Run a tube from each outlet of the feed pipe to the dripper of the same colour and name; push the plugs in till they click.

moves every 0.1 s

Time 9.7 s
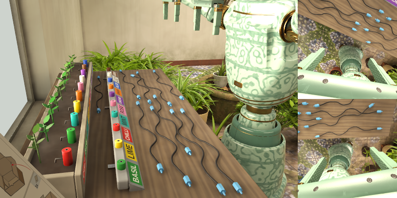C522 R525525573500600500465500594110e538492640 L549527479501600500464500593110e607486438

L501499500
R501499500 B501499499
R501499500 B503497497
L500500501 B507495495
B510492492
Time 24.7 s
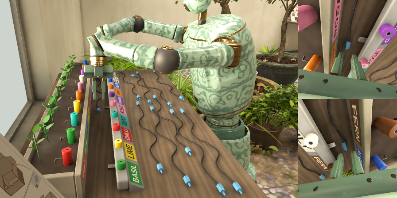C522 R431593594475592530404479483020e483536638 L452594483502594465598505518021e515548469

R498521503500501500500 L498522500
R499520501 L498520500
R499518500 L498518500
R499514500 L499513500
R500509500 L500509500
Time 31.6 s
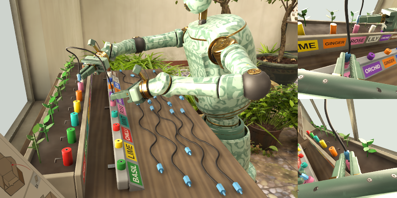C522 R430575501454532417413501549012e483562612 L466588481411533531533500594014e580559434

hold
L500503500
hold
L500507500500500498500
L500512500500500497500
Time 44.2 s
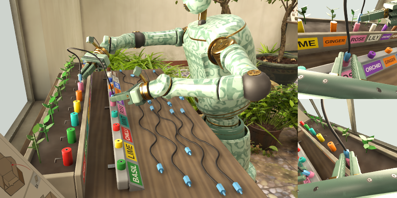C522 R431576502456547423413499549012e483554610 L466590481411534531533500594021e580559434

L498486501499500499500
L498484501
L499487501
hold
L500497501
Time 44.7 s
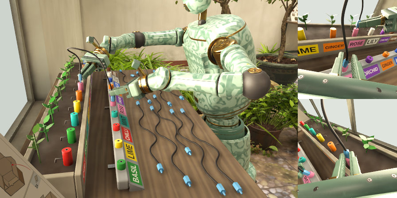C522 R431576502456547423413499549012e483554610 L465584481411535531533500594021e579558434

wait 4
L500500500
L499500500
hold
L500499500
hold
hold
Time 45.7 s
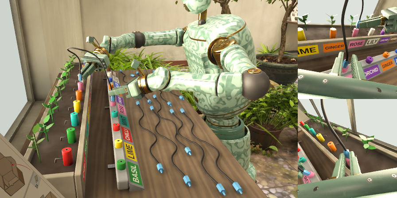C522 R431576502456547423413499549012e483554610 L465584481411535531533500594021e579558434

L500499500500500500488
hold
hold
hold
hold
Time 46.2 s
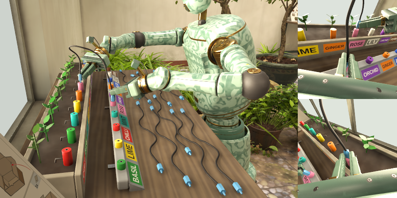C522 R431576502456547423413499549012e483554610 L465584481411535531533500594007e579558434

hold
hold
hold
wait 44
L501504501499500499500
L501508501499500498500e498498500
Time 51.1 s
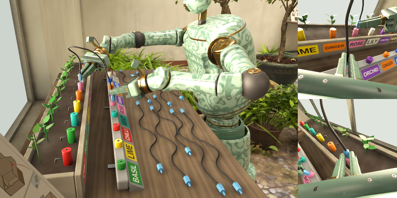C522 R431576502456547423413499549012e483554610 L465584481412535531533501594007e579558434

L501512500499500497500
R500501500 L501516499499500496500
L501519499500499495500
L502522499500499494500
L502523499
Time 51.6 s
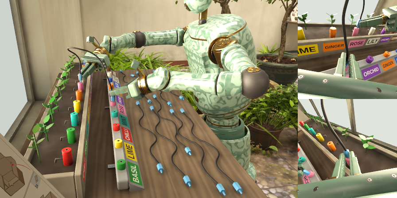C522 R431576502456547424413498549012e483554610 L465585481411535530533500595010e578558434

L502524499499500493497
L502524499499500493505
L502522499
L502516499499500495500
L502509499499500497500
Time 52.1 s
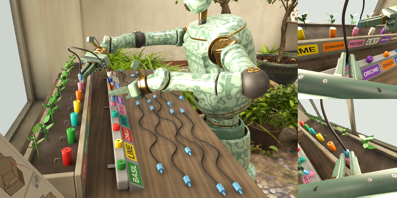C522 R431576502456547423413498549012e483554610 L465585481411535531533500594010e578558434

L501503499499500498500
L501498500500500499500
L502497499500500500508
hold
L501499500
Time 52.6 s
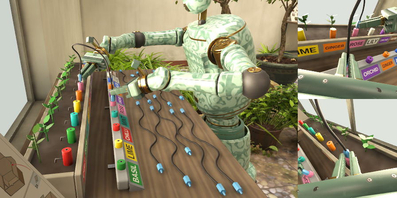C522 R430576502456548424413498549012e483554610 L465584481411535531533501594007e579557434

hold
hold
hold
L501500500500500500530
hold
hold
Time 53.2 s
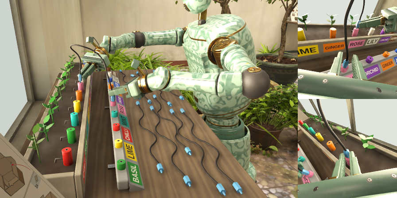C522 R430576502456548424413498549012e483554610 L465584481412535531533501594036e579557434

hold
hold
hold
hold
hold
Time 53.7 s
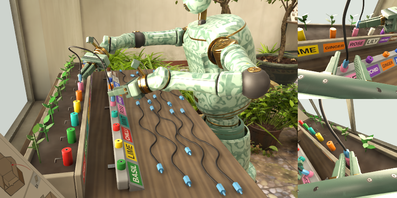C522 R430576502456548424413498549012e483554610 L465584481412535531533501594036e579557434

hold
hold
hold
R500489499502500498500
R501478499503500496500
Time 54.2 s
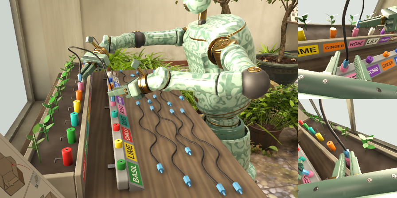C522 R430575502456549424413499549012e483552609 L465584481412535531533501594036e579557434

R501470500
R501470500
R500480500 L500499501
R501492500
hold
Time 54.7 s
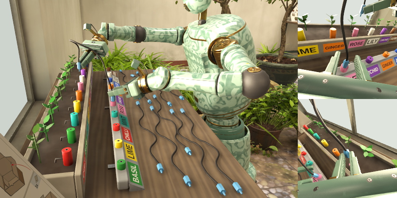C522 R430564502458551425413500550012e484546607 L465584481412535531533501594036e579557434

hold
hold
R500511501501500500500
R500521501
R500523501
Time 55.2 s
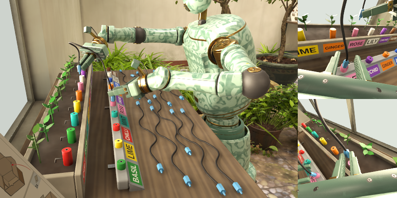C522 R430567502457552426413500550012e484548608 L465584481412535531533501594036e579557434

R500519501
R500510501
hold
hold
hold
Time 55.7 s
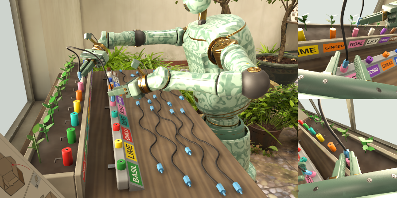C522 R430573502458552426413500550012e484551608 L465584481412535531533501594036e579557434

hold
R500503500
R500505500500500499500
R501506500
R501505500
R501506500e499499500
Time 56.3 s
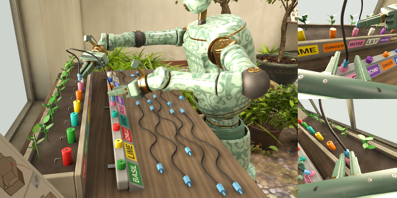C522 R430576502458552426413500550012e484553608 L465584481412535531533501594036e579557434

R501507500501500499500e500499499
R500506500
hold
hold
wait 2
R500507500
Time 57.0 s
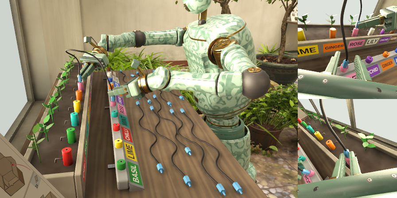C522 R430577502458552426413501550012e484553608 L465584481412535531533501594036e579557434

R500512500502500499500
R500516500503500498500
R500519500504500497500
R500521500505500497500
R500519500505500497500
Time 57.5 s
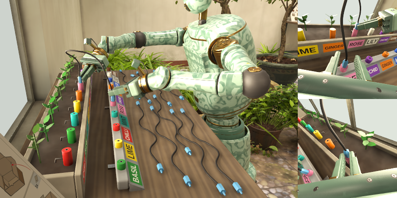C522 R430579502458552426413501550012e484554607 L465584481411535531533501594036e579557434

R500519500
hold
R500509500503500499500
R500503500501500500500
R500498500500500500500
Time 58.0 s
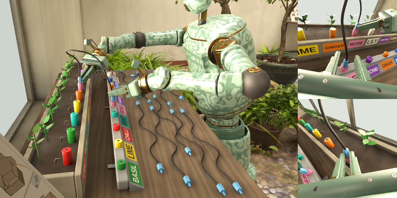C522 R430580502458553426413500550012e484554608 L465584481412535531533501594036e579558434

R500493500499500500500
R500492500498500501500
hold
hold
hold
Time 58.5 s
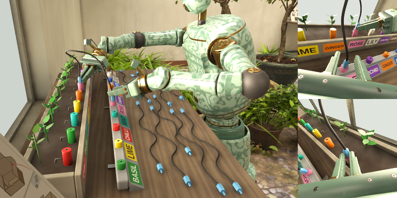C522 R430580502459553426413501549012e484554608 L465584481412535531533501594036e579557434

L501500500500500500484
hold
hold
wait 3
L503498502
L504498502499500500500
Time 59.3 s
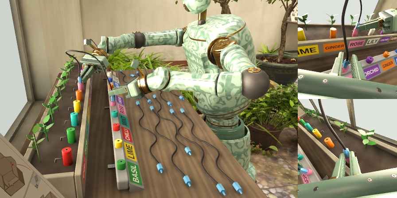C522 R430580502459553426413501549012e484554608 L465584481412535531533500594020e579557434

hold
hold
L502499501
hold
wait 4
L502498500
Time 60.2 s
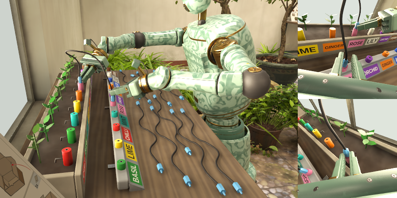C522 R430580502459553426413501549012e484554608 L466584481412535531533501594020e580557434

hold
hold
hold
L501499501500500501488
hold
